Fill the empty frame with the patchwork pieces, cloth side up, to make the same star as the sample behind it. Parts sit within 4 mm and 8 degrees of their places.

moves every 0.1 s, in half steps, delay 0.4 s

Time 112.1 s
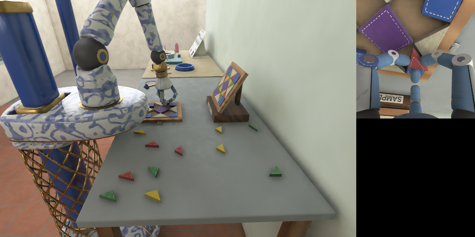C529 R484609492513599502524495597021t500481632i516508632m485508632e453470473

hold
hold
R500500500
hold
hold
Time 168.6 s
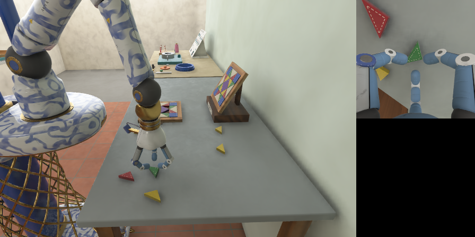C529 R480610370500600500583500555031t500476632i521511633m480511633e448473388

hold
R500500500
hold
hold
Rt500505501i495498500m505497500
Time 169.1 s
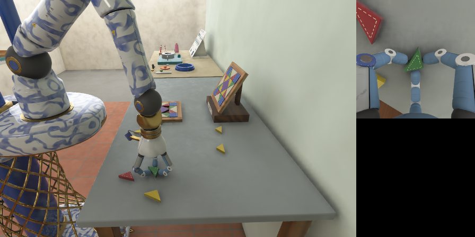C529 R480616370500600500583500555031t500476632i521511633m480511633e451478386

hold
Rt500505500i495498500m505497500
Rt500504500i495497500m505497500
Rt500500499i498499499m502499499
Rt500501498i497498497m504498497
R500498500
R500492500m503499497
R498482508500506500500
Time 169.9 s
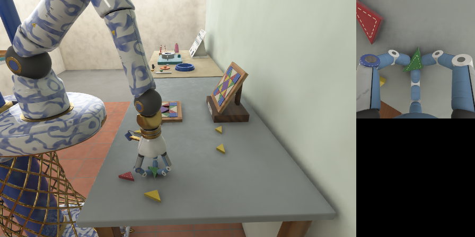C529 R480615370500600500583500555021t500481633i516510633m484509634e451478386

R496470525500516500500m502499498
R492464545500524500500
R490464565500530500500
R488470582500534500500
R484480594502536501500
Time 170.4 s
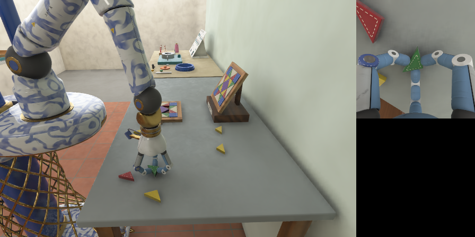C529 R480614371500600500584500554021t500481632i516509632m485509632e450476387

R483490600502534501500
R483498600500534500500e484496582
R485500601500534500500
R485498601502534501500
R483498600502534501500
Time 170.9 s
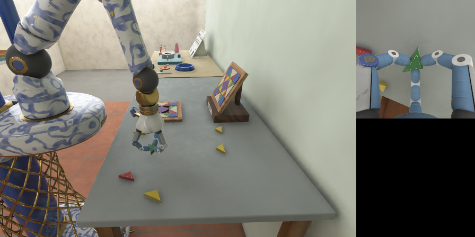C529 R477605390500600500596500527021t500481632i516509632m485509632e445469403

R483500600500534500500
R483500600500534500500
R485500601502534501500
R486500599503534499500
R484500598501534498500
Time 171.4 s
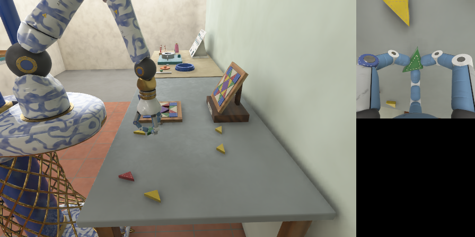C529 R472605418500600500600500494021t500481632i516509632m485509632e438468425

R483500600500536500500
R482500602502536501500
R484504594503534499500e456524558
R488510578501534498500
R490514558500530500500
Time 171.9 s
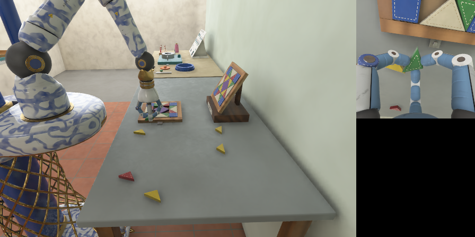C529 R467605445500600499593500462021t500481632i516509632m485509632e428471445

R495514536502520501500
R498508517503512499500
R499502506
hold
Rm502498499
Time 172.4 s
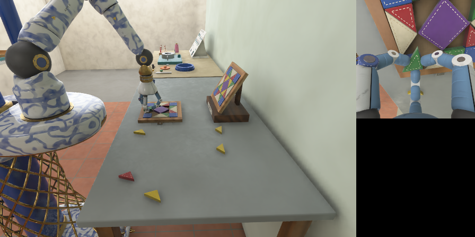C529 R463607468500600499576500435021t500481632i516509632m485509632e416478460

hold
R501502498
R504508497
R504512497501500503500
R501512498
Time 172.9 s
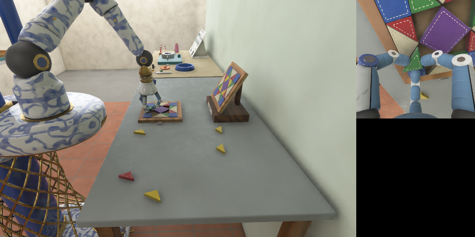C529 R463608471500600500572500431021t500481632i516509632m485508632e416479462

R501510498
R500508500
hold
hold
hold
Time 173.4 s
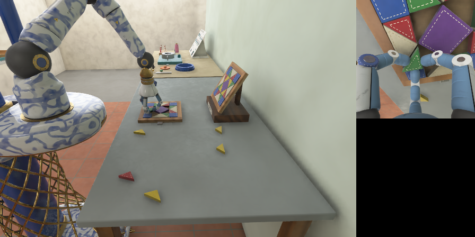C529 R463610470499600500572501431021t500481632i516509632m484508632e418481462

Rt500501499i499499499m501499499
Rt500499500i499500500m501500500
Ri501501500m499501500
Rt500498500i502501500m498501500
Rt500498500i502501500m498501500
Rt500497500i503501500m497501500
Rt500498500i503501500m497502500
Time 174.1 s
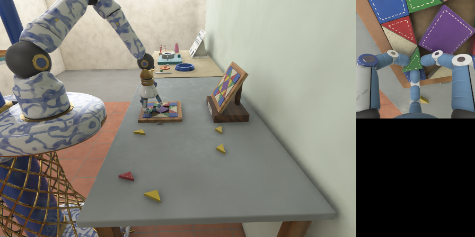C529 R463612470499600501572501431022t500480632i516509632m484508632e419482462

Ri502501500m498502500
hold
hold
R498496499
R498486499
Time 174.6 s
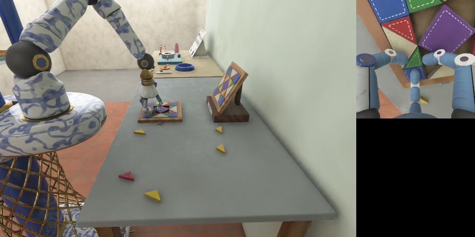C529 R463611470499600501572501431029t500477632i519511632m480510632e419482462

R498478490
R501474473
R500476453
R498482431498502499500
R497490415
R497496403
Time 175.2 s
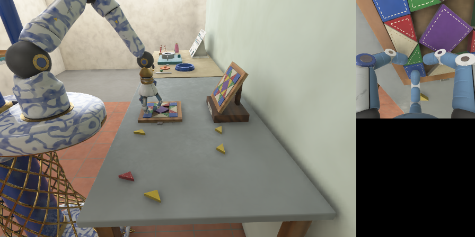C529 R463609469499600501572501431030t500476632i520511632m480511633e418479461

R497500394e535480446
R497500394e536484444
R497500394e538484441
R499500395
R497500394500502500500
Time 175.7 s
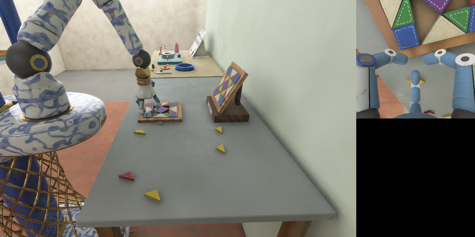C529 R463605450500600500572500430030t500476632i520511632m480511633e422471450

R499500395
R500500394
R499500395497502501500
R495500393
R490500395
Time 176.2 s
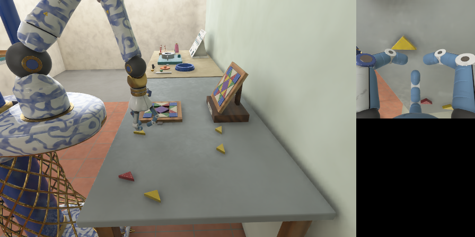C529 R462605421500600501571501430030t500476632i520511632m480511633e433467431

R488500394
R487500396e511506436
R487500405e508506446
R488500419e505506453
R491502441e505506464
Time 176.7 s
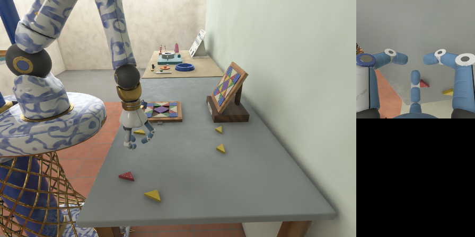C529 R462605391500600501571500429030t500476632i520511632m480511633e440466410

R495506463498502499500
R497508480
hold
hold
hold
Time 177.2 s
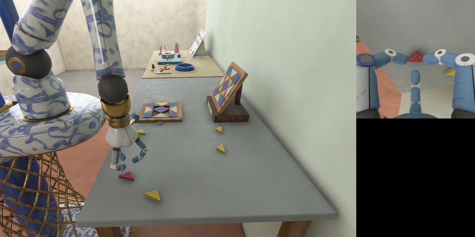C529 R459605367500600501571501429030t500476632i520511632m480511633e442467394

hold
R502516501500502500500
R502532501500504500500
R502536501
R500532500
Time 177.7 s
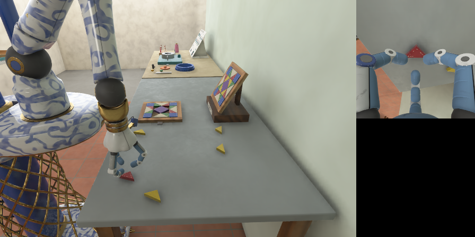C529 R458606365500600500570500429030t500476632i520511632m480511633e443468392

R500524500
R500516500
hold
hold
hold
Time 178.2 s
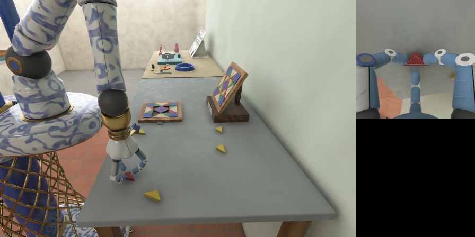C529 R459613365500600500569500427030t500476632i520511632m480511633e447473386

R500500500t500506500i496498500m504498500
hold
Rt500505500i496498500m504498500
Rt500503500i496498500m504498500
Rt500499499i499499499m501499499
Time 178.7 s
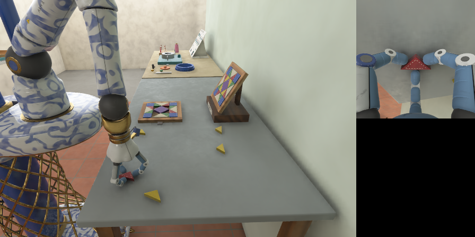C529 R459616365500600500569500427030t500477632i520511632m480511633e448474384

Rt500500499i497498498m503498498
R500496500
R500492500500498500500m503499498
R500482509500494500500
R503472524500488500500
R506466544500480500500
R509464564499474502500
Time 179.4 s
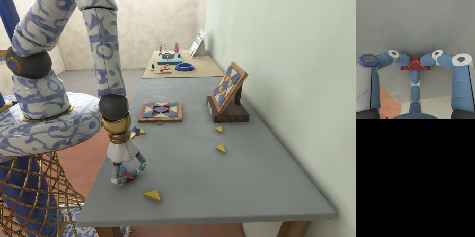C529 R459615365500600500569500427021t500481632i516509632m484509632e447474384

R510470580499472502500
R512480592500472500500m502499499
R512490597502472501500
R513496600502472501500
R511500599500472500500
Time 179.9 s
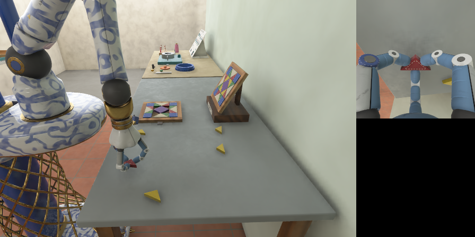C529 R460608374500600500579500438021t500481632i516509632m484509632e443468396

R511500599500472500500
R512500597502472501500
R511500599503472499500e479506566
R511498599501472498500i498499499e476508567
R510498600500472500500e476510562
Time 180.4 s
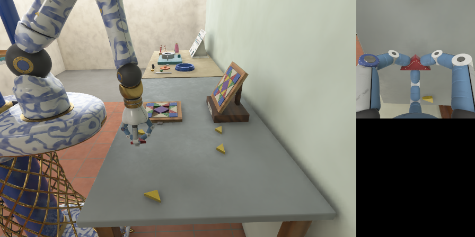C529 R463605401500600499592500462021t500481632i516509632m484509632e439466415

R511500599502472501500e477512556
R512500597503472499500
R511500599501472498500
R511500599500472500500
R510504591502472501500
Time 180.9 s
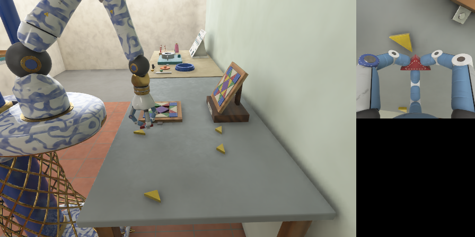C529 R465605428500600499599500488021t500481632i516508632m484509632e433468434

R509510577502472501500
R506514557501476498500
R504512536501482498500t500502499
R502508517502490501500
hold
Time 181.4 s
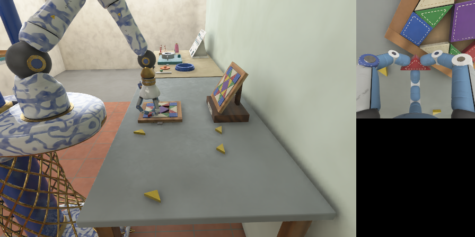C529 R468605455500600499599500515021t500481632i516508632m484509632e427473448

Rt500501499
R500500500501500498500
hold
hold
R502504501
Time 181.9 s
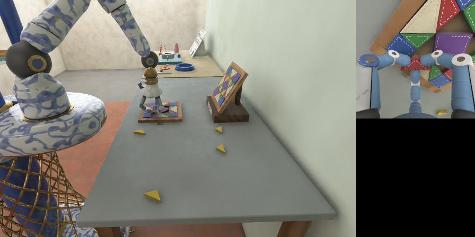C529 R469608464499600500596501528021t500481632i516508632m484509632e428477452

R503510504503500499500
R501512503m501499499
R501510498
R501508498
R500506500
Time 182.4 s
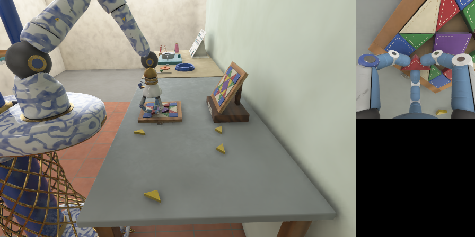C529 R469609464500600500596500528021t500481632i516508632m484509632e428477452

hold
hold
Ri498499498
hold
Ri498499499
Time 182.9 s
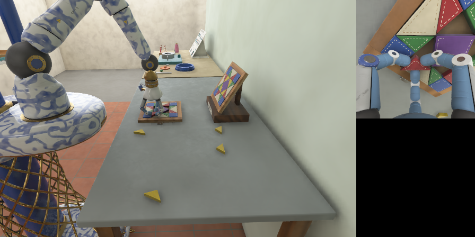C529 R469611465500600501596499528021t500481632i516509632m483508632e430479452

Rt500501500i499500500m501500500
Rt500499500i501500501m499500500
Rt500498500i501501500m499501500
Rt500497500i502501500m498501500
Rt500497500i503502500m498502500
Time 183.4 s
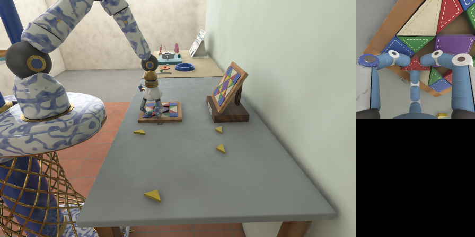C529 R469612465500600501596499528021t500481632i516508632m483508632e430479452

Ri503502500m498502500
hold
R500498500m499501500
R500490500
R500482496500498500500
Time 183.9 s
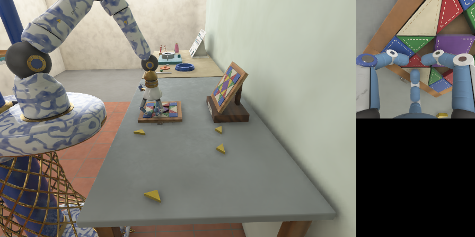C529 R469612465500600501596499528026t500478632i518510632m481510632e430479452

R500476482500494500500i500501500
R503474465500488500500
R506478442500484500500
R508486421499482502500
R509494405497480501500
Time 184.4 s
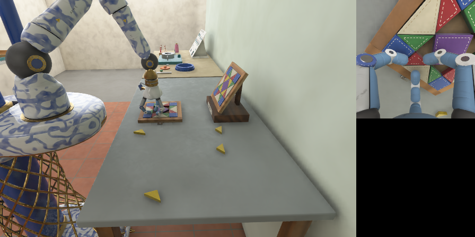C529 R469610464501600501596499529030t500477632i520511632m480511632e429477451

R510498396498480499500e528486442
R509500394500480500500e528488438
R509500394500480500500e529490432
R510500392497480501500e527492428
R510500392497482501500e524494429
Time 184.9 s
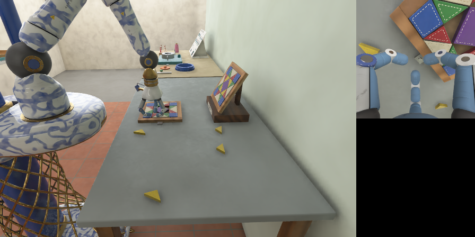C529 R471605447500600501590499543030t500477632i520512632m480511632e433471439

R511500393498482499500
R509500394498480499500
R509500394499480502500
R509498394499480502500
R509500394498480499500
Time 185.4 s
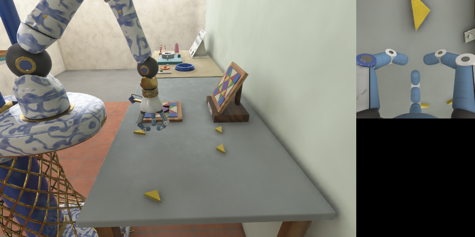C529 R474605417500600501580499559030t500477632i520512632m480511632e441468419

R510500395498480499500
R510500395498482499500
R509500394498482499500
R509500394499480502500e501516442
R510498396499480502500e501518446
